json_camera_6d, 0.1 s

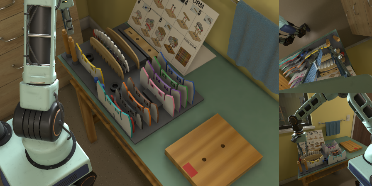R -277 -259 1409, 2 62 79, -39 -72 57, 31. Base. Camera 1195, -1 -61 -80
{"arm": {"position": [-0.277, -0.259, 1.409], "rotation": [-0.920, 0.318, -0.231, -0.392, -0.720, 0.573], "gripper": 0.031}, "base": [0.000, 0.000, 0.000]}

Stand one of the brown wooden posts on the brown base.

{"arm": {"position": [-0.283, -0.252, 1.436], "rotation": [-0.930, 0.300, -0.213, -0.368, -0.733, 0.572], "gripper": 0.031}, "base": [0.000, 0.000, 0.000]}
